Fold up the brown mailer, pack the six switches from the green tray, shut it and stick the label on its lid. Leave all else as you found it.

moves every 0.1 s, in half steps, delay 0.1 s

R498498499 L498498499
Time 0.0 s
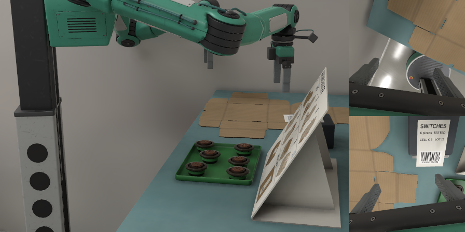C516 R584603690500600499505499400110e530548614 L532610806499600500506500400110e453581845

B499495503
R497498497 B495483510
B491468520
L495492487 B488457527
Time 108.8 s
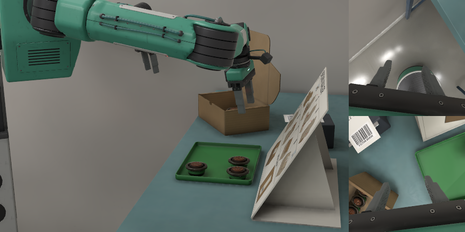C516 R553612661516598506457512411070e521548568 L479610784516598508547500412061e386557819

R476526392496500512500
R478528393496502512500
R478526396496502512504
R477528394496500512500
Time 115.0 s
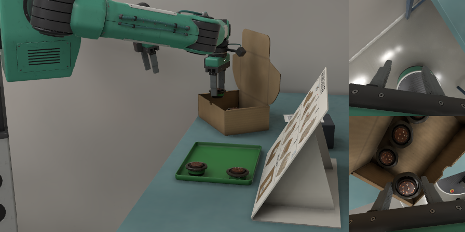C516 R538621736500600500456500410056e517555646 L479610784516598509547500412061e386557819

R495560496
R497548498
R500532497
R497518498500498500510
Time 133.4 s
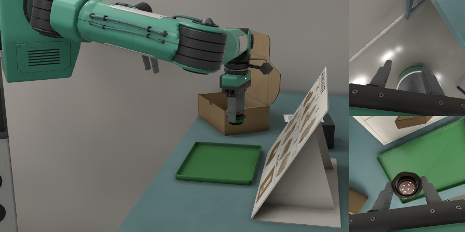C516 R544612644500600499456499410055e514546554 L479610784516598509547500412061e386557819

R505490603
R504494601
R504498601503500500500
R504502601
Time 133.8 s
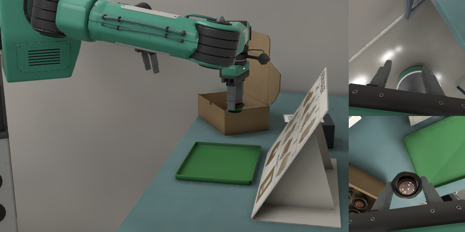C516 R546611667500600499456499410055e523548575 L479610784516598509547500412061e386557819

R504506601
R506508602
R504508601
R504508601
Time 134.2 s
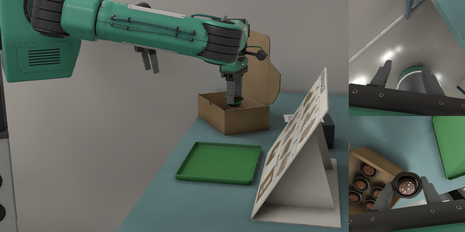C516 R547613690499600500456500410055e527551597 L479610784516598509547500412061e386557819

R505506593
R504502557
R500500516
hold
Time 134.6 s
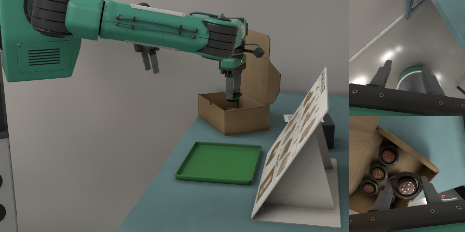C516 R548614707500600500456500410055e527552616 L479610784516598508547500412061e386557819

hold
hold
hold
R498530499
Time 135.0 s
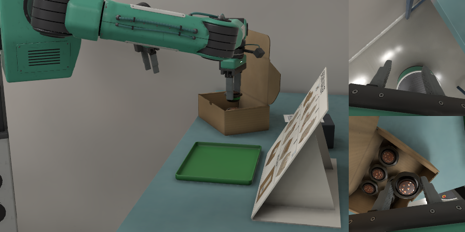C516 R548614706500600500456500410055e527552616 L479610784516598509547500412061e386557819

R498562496
R497574495
R498570496
R498560496
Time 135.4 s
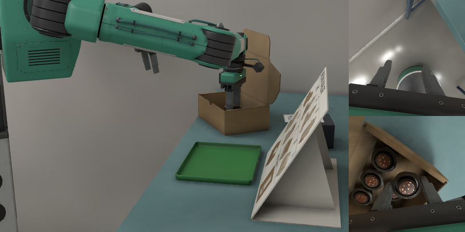C516 R548625706499600500456500410055e525557617 L479610784516598509547500412061e386557819

R498548496500500497500
R498530499
R498518499500500500510
R500508497500500500509
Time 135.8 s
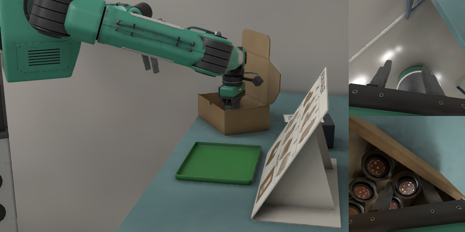C516 R548637706501600500456500410055e523562618 L479610784516598509547500412061e386557819

hold
hold
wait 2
R497462498 L530480491500520500503
R498426496 L564462484500542503504
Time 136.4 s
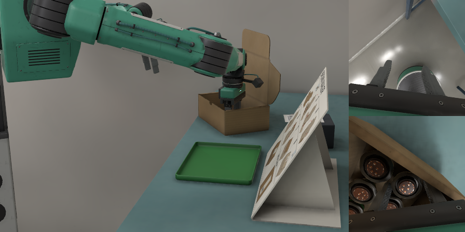C516 R548637706500600499456500410064e523563619 L479609784516598508545500411061e386557819

R501414496 L576458481499548504500
R502418494499502502500 L573460482499548504503
R503416490500508503500 L572456483500548503500
R508416481500516503503 L572456483500548503500
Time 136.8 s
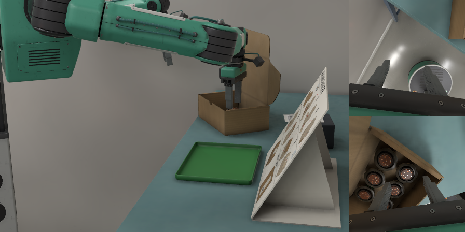C516 R549619706500600500455500411064e526555616 L496601781515599501510500400068e402561817

R516420470500526503500 L573458482500548503500
R521424461502532504500 L573458482500548503504
R525428456502536507500 L573458482500548503500
R526430454502540507505 L573458482499548502500
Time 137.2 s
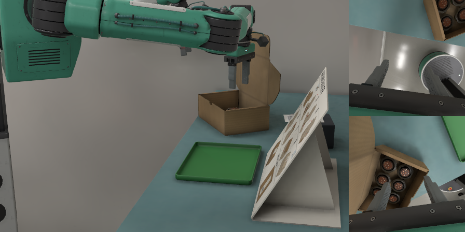C516 R553602699498600501437499422067e528547610 L513592777512599495473499404072e420560813

R527432453501542506500 L572462483500548500500
R530432455501542506500 L572468483502548501503
R537438463501542506500 L572476483500548503500
R544448474501540506503 L572484483500546503500
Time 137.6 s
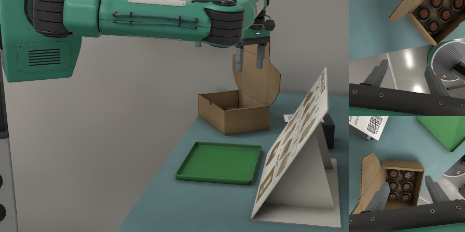C516 R559587690494600504416497446072e529540602 L530585774507599491440497420075e438556806

R557462489502534504500 L572494483500546503500
R568478508500528503500 L574500485500548503500
R573498527500520503500 L574504485500548500500
R568512536500512500500 L568508485500544500500
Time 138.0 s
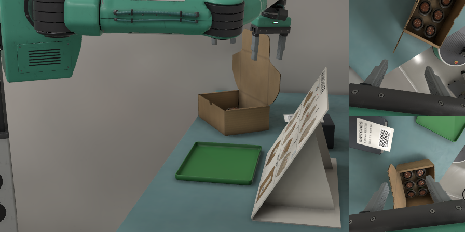C516 R573580689491599506405494469075e529536605 L547584771500599488415494448075e455551795

R540512524 L540506491500526500500
R509504507 L511500496501508498500
hold
R494496498 L493496499
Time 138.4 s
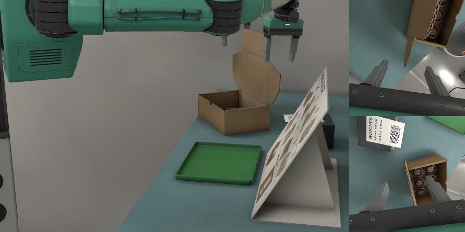C516 R581582694491599506404493472075e529535616 L555585769497599488408493463075e464547786

R498498499500500500500
hold
L501502498
L500500500
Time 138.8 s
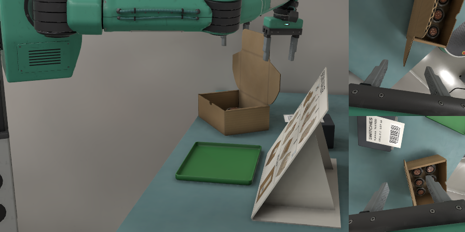C516 R581582694491599506404493472075e529535616 L554585769498599488408494462075e464548786

hold
hold
hold
hold
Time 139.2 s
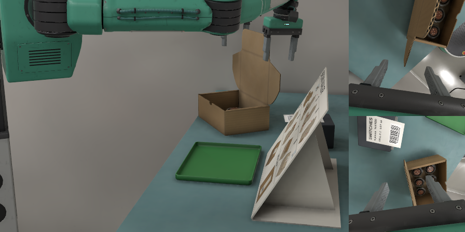C516 R581582693491599506404493472075e529535616 L554585770498599488408494462075e464548786

R493522502501500498500 L494524495e500508497
R488546506 L489548491501500498500e493520502
R488556506501500496500 L487556490
R488548506501500496479 L489550491502500497480
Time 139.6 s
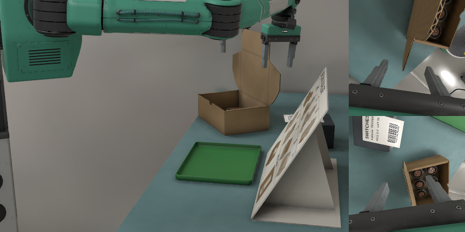C516 R580589694492599507404494472075e529538616 L553592769499599489408495462075e462550787

R489530501501502498500 L491530493501498496500
R490508500502504497470 L491508495500496497467
R492498497501504496500 L491498495500494497500
R494498495500504497479 L492498494502494497478
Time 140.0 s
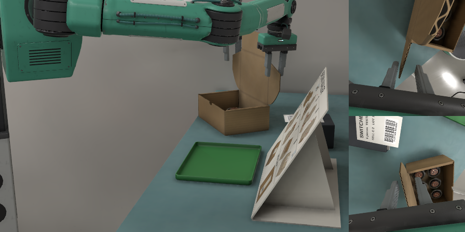C516 R578594695495600508404497474033e528542614 L552598768501599489408497460033e460554789

R494498495501504498500 L495498496502496497500
R492498497502504497500 L494498498501496498500
hold
hold
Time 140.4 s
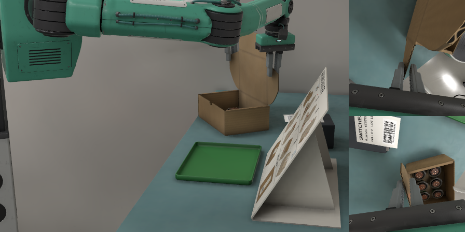C516 R577594695498600509403500477012e529542611 L551598767503600491410499457012e458555790

hold
R498498499500500500488 L498498499500500500488
hold
L497498498
hold
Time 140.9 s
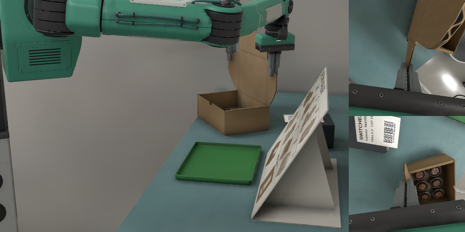C516 R578594695498600509403500477002e529542611 L551598767503600491410499457002e458555790

R494498498500510500500 L492498497500492500500
R487498497500524500500 L488498493500476500500
R484498498500532500500 L485498490500466500500
R481498498500536500500 L484498488500464500500
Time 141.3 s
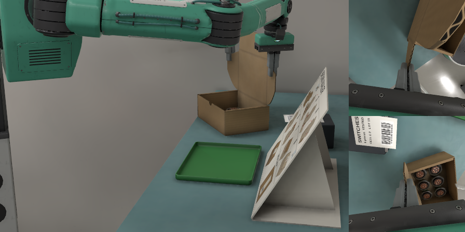C516 R577594695498600509401500485002e529542610 L550598767505600491414500450002e457556791

R483498499500538500500 L484498488499464502500
R483498502499536502500 L486498486499464502500
R483496502499536502500 L487498484499464502500
R483498502500536500500 L487498484500464500500
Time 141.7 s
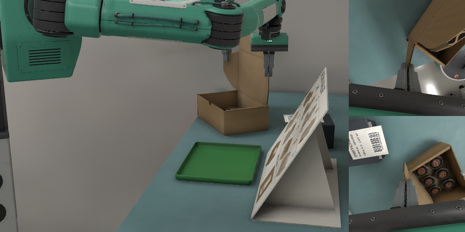C516 R574594695501600509401500513002e529543607 L547598764507600493431500428002e454559793

R485498503500536500500 L488498483500464500500
R483496505500536500500 L490498484500464500500e502502497
R485496506500536500500 L491498483500466500500
R485498506500536500500 L492498484500466500500
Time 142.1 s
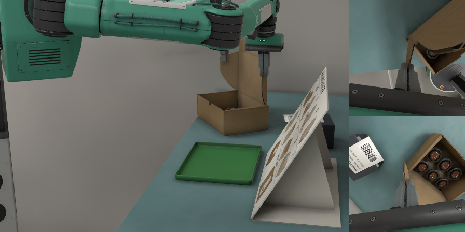C516 R571594695504600508408500540002e529543606 L545598761509600496454500411002e453560793

R485496506500536500500 L494498482498464499500
R487496507502536501500 L492498481498464499500
R487498507502536501500 L495498481500464500500
R488496508499536502500 L497498482500464500500
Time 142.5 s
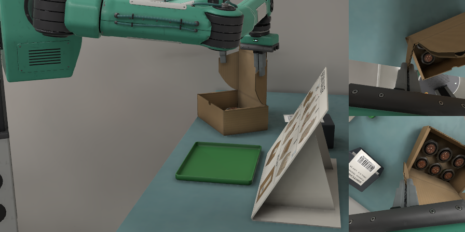C516 R568594697506600507423500563002e529544607 L543598758510599499480501402002e453562792

R487496510500536500500 L498498480498464499500
R487498510500536500500 L498498480498466499500
R485498509503536500500 L495500481500466497500
R483500509505534494500 L493502479499466492500
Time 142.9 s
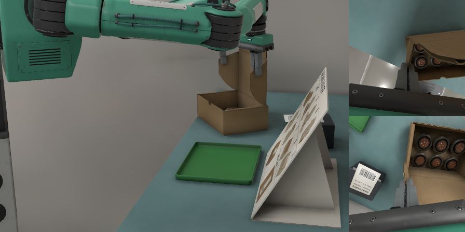C516 R566594699508600505444500583002e528544609 L543598754510599501508501400002e455564790

R481502508507532491500 L491504480501468486500
R479504507509530489500 L491506480501468486500
R476506504510528485500 L488508480502472481500e486518504
R473510502511522480500 L484512482504478475500
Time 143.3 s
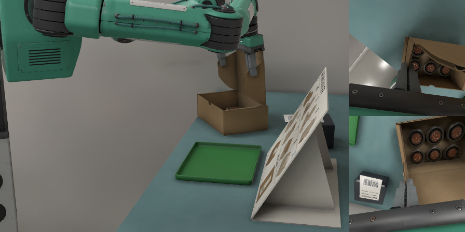C516 R562595701517598506467500594002e528545608 L542599750517598506533500406002e453568789

R471514498513514474500e498510473 L478518485508486471500
R468518492512504472500 L474522487512496469500
R469520488511498470500 L472524490512504469500
R472524488511494467500 L475526493515506468500
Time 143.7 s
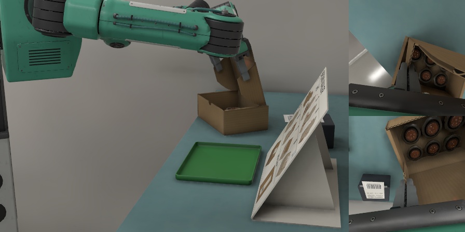C516 R557599700537592511478497597002e528548602 L538603747537592515544497410002e445574793

R475526490511492467500 L478528495515506468500
R476528491509492469500 L480530497515506468500
R477530490508492468500 L481530495516506470500
R479532491508494468500 L482532496518506468500
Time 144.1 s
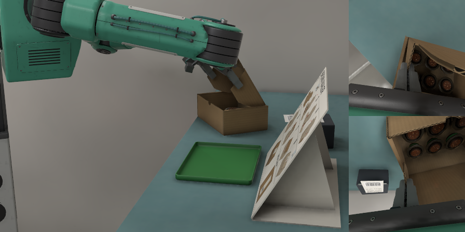C516 R553604698557580518473497596002e527553596 L533608746557580521539496408002e434580797

R481528492508494471500e494520495 L485528496515504471500e465522505
R484524495506494477500e502496501 L490522497512504479500
R481520505505494484500e517442534 L493518499511502483500
R485520503504494485500e526378570 L496516499510502485500
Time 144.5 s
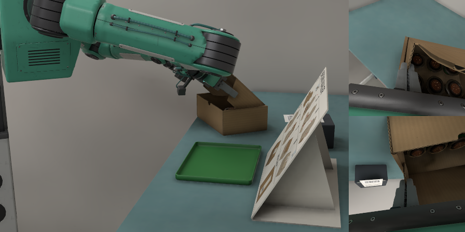C516 R549610696574563525469499595002e526557594 L530615746574562526535498406002e425585799

R492512497500496490500e518392561 L497510498507502491500
R497506495e506450525 L500502497504502498500
L501498496
hold
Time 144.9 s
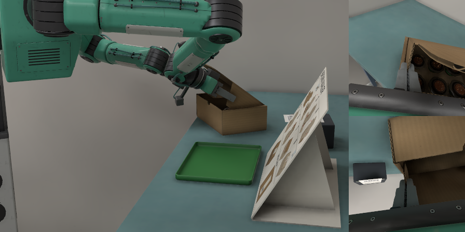C516 R548613697580553527468500595002e529538605 L529618746580553528533500406002e422587798

R498502496500498503528 L501498496502500501528
R498502496499496504500
R498502493498496506500 L502496494500500503500
R490472490494496513500 L492472491497500513500
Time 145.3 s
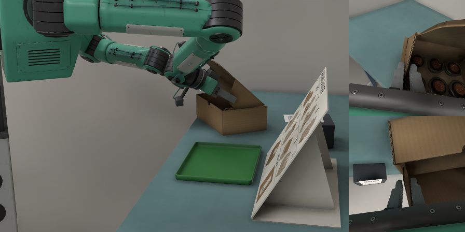C516 R548614696579554528467500594027e529538604 L529618746580553528533500406023e422587798

R478440485489494524504e501434476 L475442490496502525505e515486504
R475422483480490525500e498412473 L465424495500510526500e518450525
R479420481475482521506e492408471 L466422501505520522511e513430538
R495430481472472516500 L476428514511530512500e489432543
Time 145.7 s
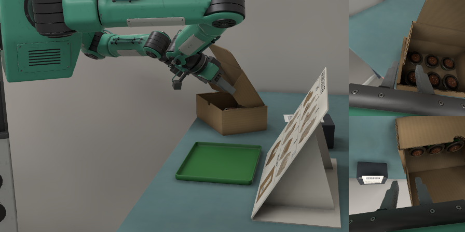C516 R544603693569567526462503592034e529526599 L525608744573564525530503405035e425582801

R509442479467464509507 L485440522518538499511
R516450477467462507500 L488450524522542495500
R516450474468462505507 L485452522523544493510
R516452470468460505500 L482454516522544492500
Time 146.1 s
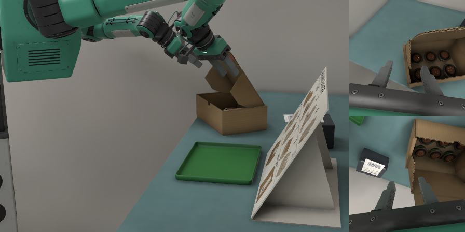C516 R545590689556579525440519577047e526508592 L522594748576564513503516401057e419568810

R516452470468460505508 L479458514522544492509
R517454475469460506500 L481460508522544492500
R515460484470458509509 L483466502521544493508
R512470494473458512500 L491472493521544493500
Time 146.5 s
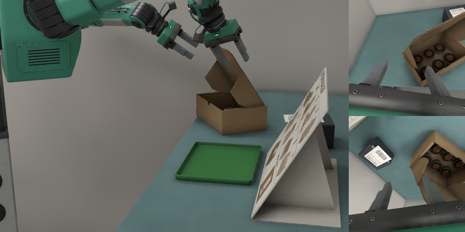C516 R549581684547586521421530553062e521497587 L518586752581559498476531408076e406557818

R508478506476458514510e498486516 L498476486522544492506
R504482514478456515500 L505480478523544493500
R502484520479456517509 L510484472522544495505
R501488521481456518500 L512490466522544495500e524472501
